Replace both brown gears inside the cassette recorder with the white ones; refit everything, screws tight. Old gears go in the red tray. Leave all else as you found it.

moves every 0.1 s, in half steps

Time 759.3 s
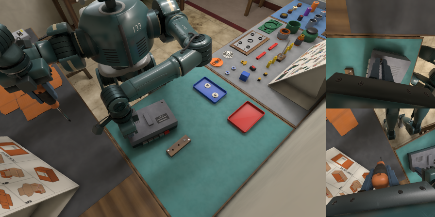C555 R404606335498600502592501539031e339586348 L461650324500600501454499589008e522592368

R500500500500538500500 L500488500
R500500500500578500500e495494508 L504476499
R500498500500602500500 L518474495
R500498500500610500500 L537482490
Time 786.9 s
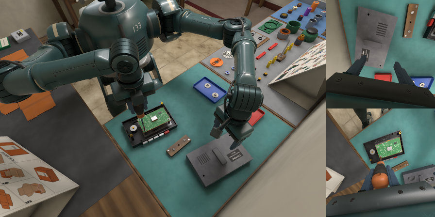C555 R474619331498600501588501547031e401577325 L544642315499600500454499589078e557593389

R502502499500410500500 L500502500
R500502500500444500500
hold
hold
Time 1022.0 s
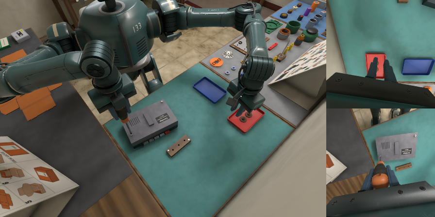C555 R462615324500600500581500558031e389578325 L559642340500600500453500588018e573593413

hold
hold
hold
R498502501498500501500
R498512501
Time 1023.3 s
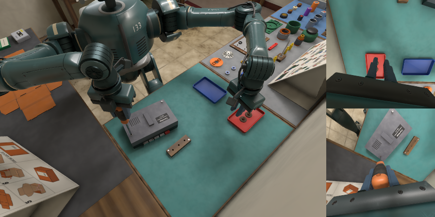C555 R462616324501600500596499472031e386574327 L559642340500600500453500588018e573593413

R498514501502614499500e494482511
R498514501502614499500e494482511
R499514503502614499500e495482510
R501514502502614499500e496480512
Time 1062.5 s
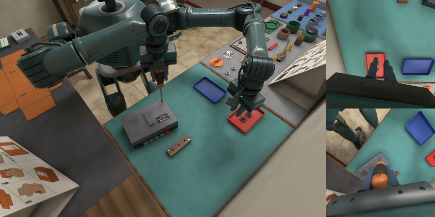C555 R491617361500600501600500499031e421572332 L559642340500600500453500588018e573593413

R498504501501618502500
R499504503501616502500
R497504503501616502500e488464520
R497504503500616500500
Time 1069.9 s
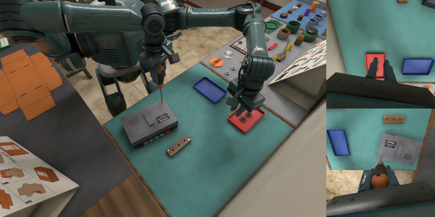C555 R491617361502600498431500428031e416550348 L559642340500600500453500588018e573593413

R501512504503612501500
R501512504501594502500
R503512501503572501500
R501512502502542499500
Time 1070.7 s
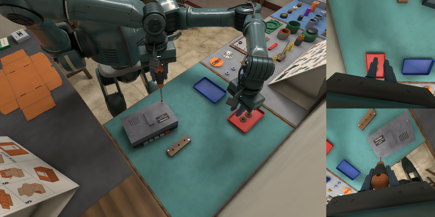C555 R491617362501600497402501482031e417544357 L559642340500600500453500588018e573593413

R501512502502550499500
R501514502502574499500
R503514501503590501500
R503512501503584501500
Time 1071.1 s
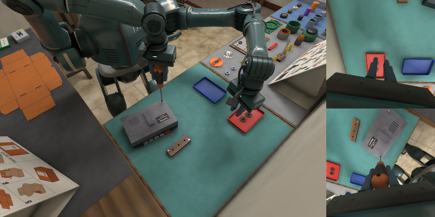C555 R491617361501600497406501533031e418541362 L559642340500600500453500588018e573593413

R501512502501566502500
R501512502500540500500
R500512500502520499500
R500512500
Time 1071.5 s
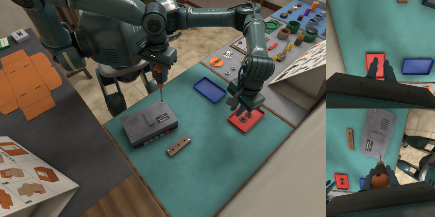C555 R491617361500600497415502552031e419539366 L559642340500600500453500588018e573593413

hold
L500500500500500500537
R501512502500500500500
R501510502500496500500
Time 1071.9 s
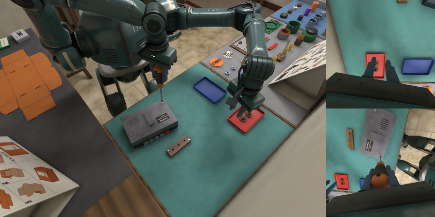C555 R491617362500600497415502552031e419539366 L559642340500600500453500588032e573593413

R500494500
R499476496502498499500
R498468488507504497500
R497476480512510493500 L500500500
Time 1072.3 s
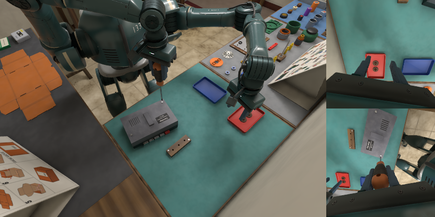C555 R491612360502600500415501553031e417539365 L559642340500600500453500588055e573593413

R496494467517516487500
R494502457519522482500
R494508451523524481500
R493510449523524481500 L497498499501500502500
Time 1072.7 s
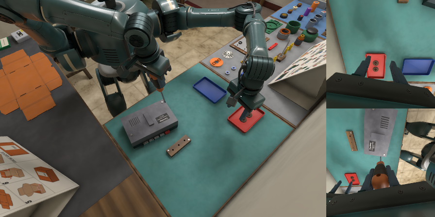C555 R490613351515598514424503565031e409542356 L559642340500600500453500588055e573593413

R495510448520522479500 L479490495498502507500
R495508448519524478500 L458480490495504515500
R495508448519524476500 L433466487490504523500e498490501
R494508446519524476500 L417456485488506530500
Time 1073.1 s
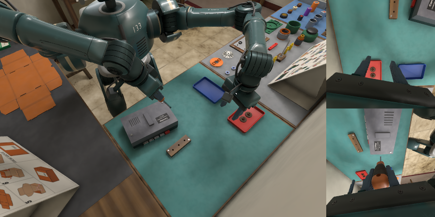C555 R489615340534591523437504577031e400548347 L549637338487599495455498589055e572592413

R494508446516524475500 L408450484488506535500
R494506446514524475500 L406450483490506536500
R496506446513524473500 L406448483490506536500
R495506448512522476500 L406448483490508536500
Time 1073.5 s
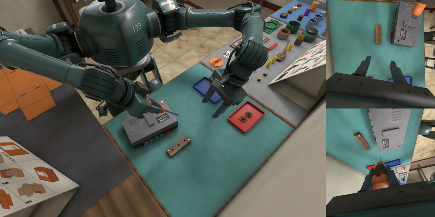C555 R488616329554580525452505587031e389555340 L530626334463592489460495592055e571592410

R495506459509518479500 L406448484490508536500
R497502471507512485500 L408448484490506536500
R499500485 L411448485489506534500e490502480
L415452485491506533500e490504480
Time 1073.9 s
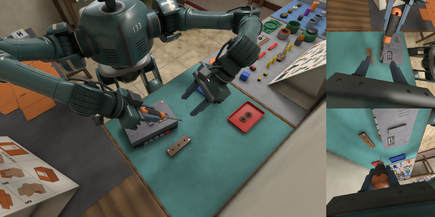C555 R487617323563574524459506591031e383560336 L511615330441579485466493594055e569593406

L432460490494506528500e491502482
L454472492496504519500e493504488
L477486496497502510500
hold
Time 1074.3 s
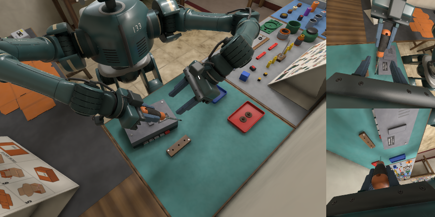C555 R487617323563574524458506591031e384560336 L502610328432571484469492595055e568594403

hold
hold
L483520496
L465538492
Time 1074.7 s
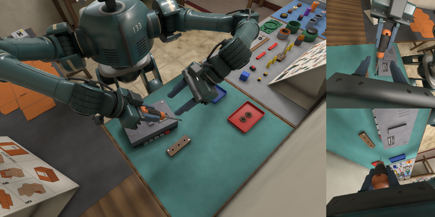C555 R487617324562574524458506591031e384560336 L500613328431571484469492595055e568594403

L449552490
L448554488
L457546489
L469532492
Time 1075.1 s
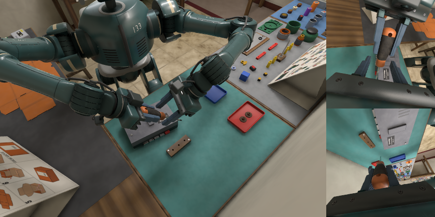C555 R487617323562574524458506591031e384560336 L491622325432571484470492595055e565598398

L484516498
hold
hold
L502498499500500500460
L502498499500500500460
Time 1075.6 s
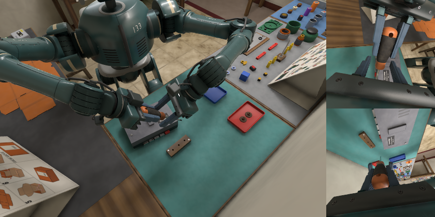C555 R487617323562574524458506591031e384560336 L489624325432571484469492595050e565599397

L500500500500500500460
L500500500500500500460
hold
L500500500
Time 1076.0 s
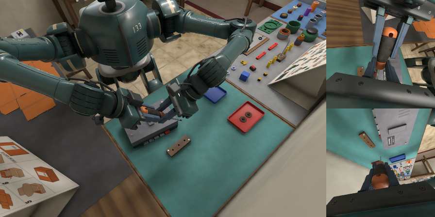C555 R487617323563574524458506591031e384560336 L489624325432571484470492595026e565599397

hold
hold
R500500500500500500524
hold
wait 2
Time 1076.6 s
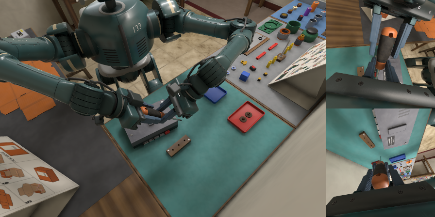C555 R487617323563574524458506591049e384560336 L489624325432571484469492595026e565599397

hold
hold
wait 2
R485480493
R465456486
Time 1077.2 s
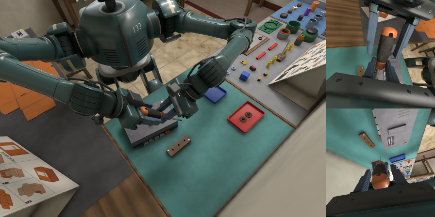C555 R486616323562574524458506591055e383560337 L490624325432571484469492595026e565599397

R445432478e448498516
R435424476e443506513 L500500500500498500500
R442432477 L505502496501490497500
R459452483 L511504489502482495500
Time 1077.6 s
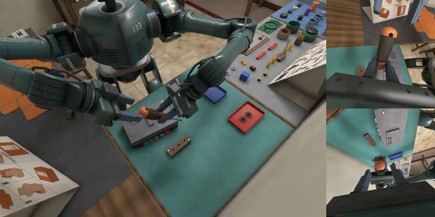C555 R474601318563574524459506591055e372560340 L490624325432572482467492594026e565598398

R480476493 L518506487502472493500
R493492498 L523508483503464492500
R500500500 L525508482503462492500
L525510482505462492500
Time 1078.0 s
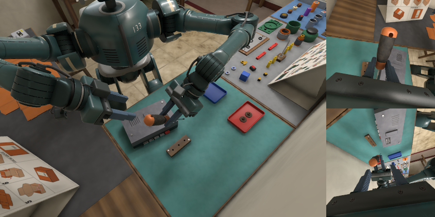C555 R472598317563574524459506591055e371560340 L494626322442575470446492584026e566595400

L524510484505460490500
L526508484505460492500e497464510
L526508484505460492500e496468506
L526508484506462493500e492470501
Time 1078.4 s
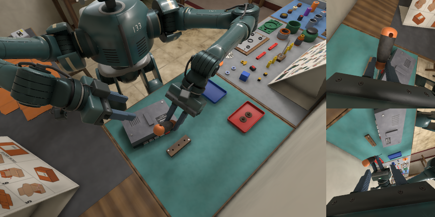C555 R472598317563574524459506591055e371560340 L500627318457580458424493565026e566588402

L524510484508462493500e490474497
L525508486508462493500
L525508486509460495500
L525510486509460495500
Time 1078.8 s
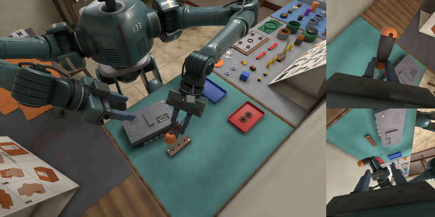C555 R472598317563574524459506591055e371560340 L505629315473584453409494541026e564583401

L527508486509462495500
L525508488509462496500
L525508488507460497500
L524510489510460498500
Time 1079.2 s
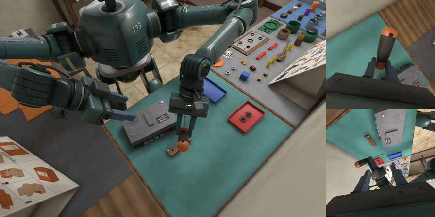C555 R472598317562574524459506591055e371560340 L510631313489588453401494514026e560580398

L524508489510462498500
L524508489510462498500
L524508489508462499500e476484483
L524508491509462501500
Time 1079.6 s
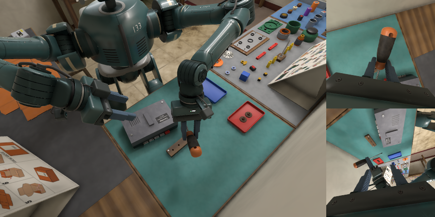C555 R472598317563574524459506591055e371560340 L515633310502591459401495485026e556577395

L524508491509460501500
L524508491511460500500
L522508490509462501500
L522508490510462503500
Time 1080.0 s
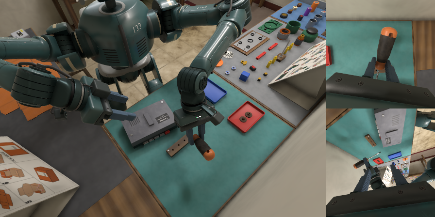C555 R472598317563574524459506591055e371560340 L520635308512594467409496458026e552576391

L522508491508462503500
L520508490508460505500
L520508490508462505500
L520508490508462505500
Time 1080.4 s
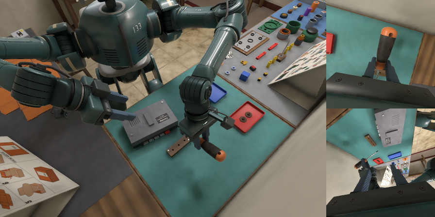C555 R472598317563574524459506591055e371560340 L524637307516596477425497434026e548577386

L521508492508462505500
L521508492507462506500
L520508490507462506500
L517508489505462507500
